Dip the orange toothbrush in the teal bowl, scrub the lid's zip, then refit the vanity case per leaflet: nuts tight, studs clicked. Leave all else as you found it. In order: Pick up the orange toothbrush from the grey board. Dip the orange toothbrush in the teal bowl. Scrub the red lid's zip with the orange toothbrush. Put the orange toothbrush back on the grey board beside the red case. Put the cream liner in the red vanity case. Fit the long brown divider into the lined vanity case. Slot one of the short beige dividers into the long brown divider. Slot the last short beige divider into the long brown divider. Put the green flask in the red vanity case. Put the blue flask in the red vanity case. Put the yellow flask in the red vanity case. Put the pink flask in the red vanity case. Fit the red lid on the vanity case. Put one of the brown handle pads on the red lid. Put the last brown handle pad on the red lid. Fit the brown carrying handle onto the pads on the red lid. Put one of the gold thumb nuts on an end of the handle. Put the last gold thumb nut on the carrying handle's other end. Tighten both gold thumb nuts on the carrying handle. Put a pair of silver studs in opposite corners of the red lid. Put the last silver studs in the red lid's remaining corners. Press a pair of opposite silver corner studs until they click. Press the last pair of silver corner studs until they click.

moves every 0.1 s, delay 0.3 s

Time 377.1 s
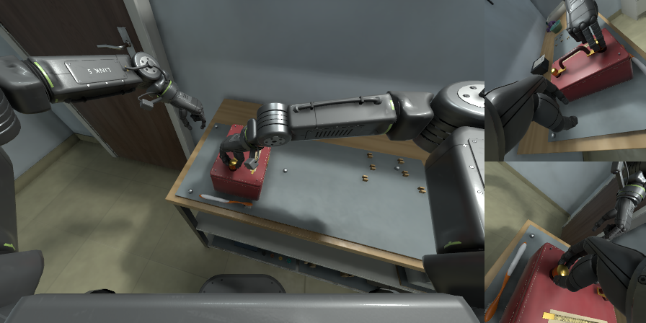C553 R494602326500600501414499550017t513524605i520553605m506554605r492536547l482535543e588545302 L463597359500600500400500491015t513480604i513441605m506464562r492466555l482467550e407534296 E500552

Rt500497500i500503500m500503500
Rt500493500i500507500m500507500r500499503l500500501
Rt499494499m500505500l501498503
Rt499496500r500498506l500498505
Rl500499502
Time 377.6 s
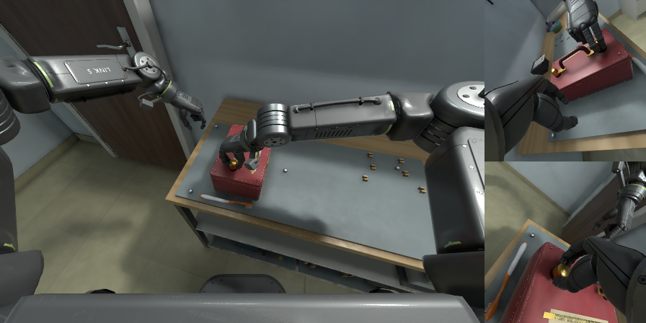C553 R494603326500600501414500550024t513521605i520556605m506558605r492536547l482535543e588545302 L463596359500600500400500491015t513480604i513441605m506464562r492466555l482467550e407534296 E500552

Rl500500501
Rr500500502l501499502
Rr500500502l501500503
Rl500500503
R501496499r500500501l500500501
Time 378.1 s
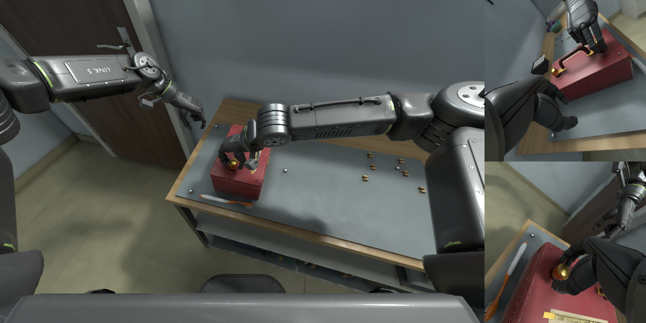C553 R494602326500600501414500550034t513515605i520562605m506562605r492534553l482533547e588545302 L463596359500600500400500491015t513480604i513441605m506464562r492466555l482467550e407534296 E500552

R501490499r500500501l500500501
R500482499
R500473499
R500473499
hold
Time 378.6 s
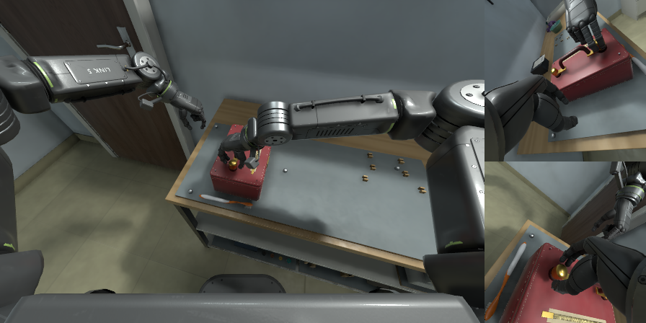C553 R494601326500600501414499550034t513515605i520562605m506562605r492533555l482533550e588544302 L463597359500600500400500491015t513480604i513441605m506464562r492466555l482467550e407534296 E500552

hold
hold
R501499499
hold
Lt500501500
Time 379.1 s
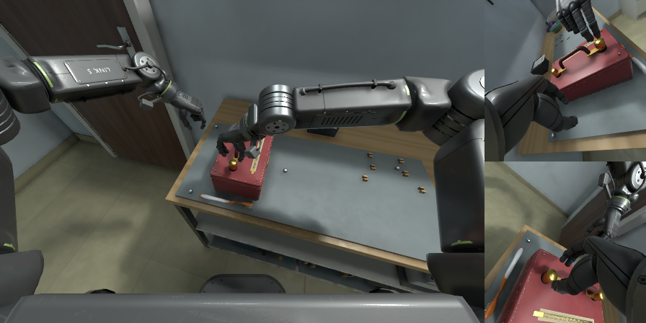C553 R494593326500600501414499550034t513516605i520562605m506562605r492534556l482533550e588540301 L463596359500600500400500491015t513480604i513441605m506464562r492466555l482467550e407534296 E500552

Lt500504501i500495501m499500504
Lt499513502i502486502m499498518
Lt500522501i504476501m498481536
Lt500525498i504476498m498453538
Lt500519497i505483497m501453525
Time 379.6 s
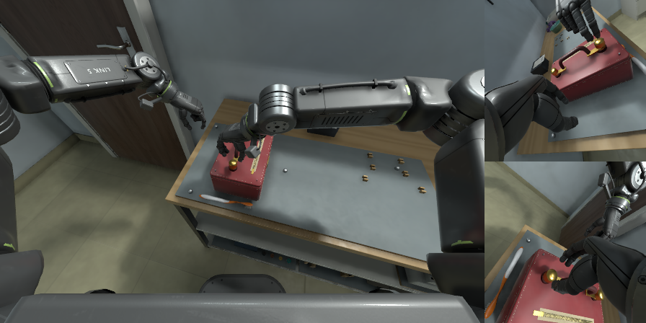C553 R494593326500600501414499550034t513516605i520562605m506562605r492534556l482533550e588540301 L463596359500600500400500491018t513482605i513439606m505464564r492466555l482467550e407534296 E500552

Li504492498m502464508
Lm502484500
hold
R500498500500499500500 Lt500498501i500503501m500503500
R502489508500497500500 Lt500492501i500508501m500510500
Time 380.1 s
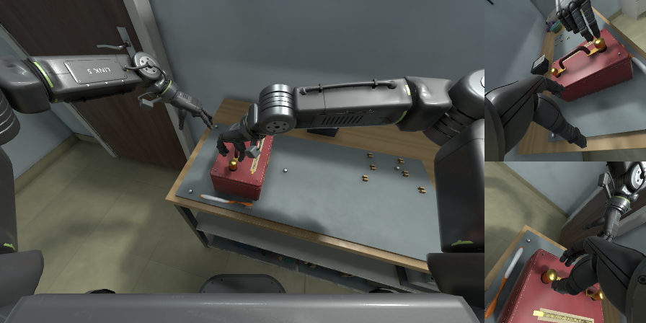C553 R494593326500600501414499550034t513516605i520562605m506562605r492534556l482533550e588540301 L463596359500600500400500491080t512510603i519411604m505415606r492466555l482467550e407534296 E500552

R505480518500493500500 Lt500489501i500512501m500512500
R510478534500487500500 Lt500488501i500511500m500512500
R514483547500482500500 Li500510500m500512500
R516490555500479500500 Li500511500m500512500
R516496558500478501500 L502498498t500497498i500511500m500510500
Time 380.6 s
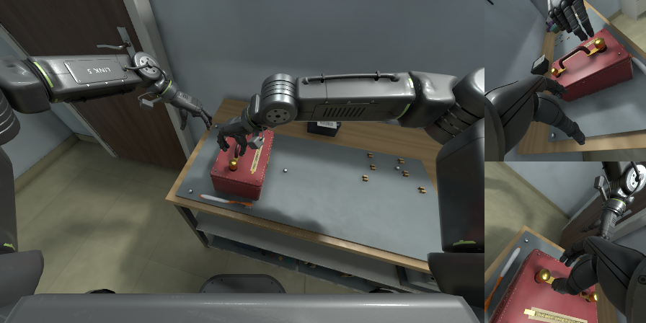C553 R495589329500600501411500546034t513516605i520562605m506562605r492534556l482533550e588539301 L463596359500600500400500491069t512503604i520421606m505422605r492466555l482467550e407534296 E500552

R516502559500478500500 L507490492t500493499i500509500m500505500
R516509556501479500500e464520516 L513480484t500490500m500503500
R513517545501483500500e465519513 L521469476t500499500i500502500
R510522532501487500500e471517510 L527464470t501489499i500507499m500507498r500500499
R506518517 L533467464t500499500i500500499m500501500r500500501
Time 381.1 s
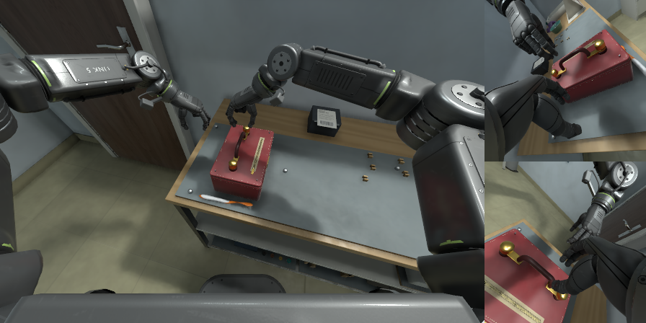C553 R501587353500600499402500517034t513516605i520562605m506562605r492534556l482533550e583546304 L464595358500600500400500491043t512492605i520436606m505436605r492466555l482467550e407533295 E500552

R504510507 L537475460500499500500t500495500i500499500r500500501
L539489457r500500501
L540501456
R500500499501500500500 L538516457
L535525461
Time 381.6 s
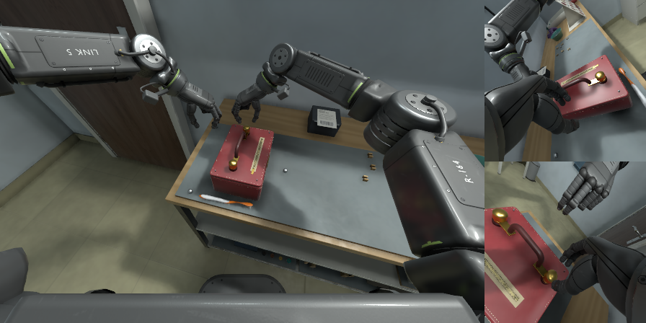C553 R505593364500600499400500503034t513516605i520562605m506562605r492534556l482533550e573552308 L476583345500600501400500490034t513485605i520438605m505438605r492466556l482467550e406522290 E500552

L530529466
L524525473500499499500
L515516482
L507508490
L502502496500500500500
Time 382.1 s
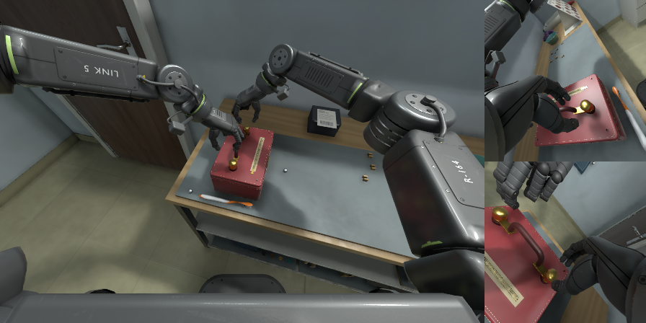C553 R505593365500600500400500503034t513516605i520562605m506562605r492534556l482533550e573552308 L491590329500600500401500490034t512484605i520437606m505438605r492466556l482467550e411516290 E500552

R500499499
hold
hold
R500509499t500502499m499500500 L501510499t500496499i500502499m500502499r500500499
R500519499t501512497i499495499m499496499r500500499l500500499 L501519500t501486497i499507499m500507498r500500498l500500499
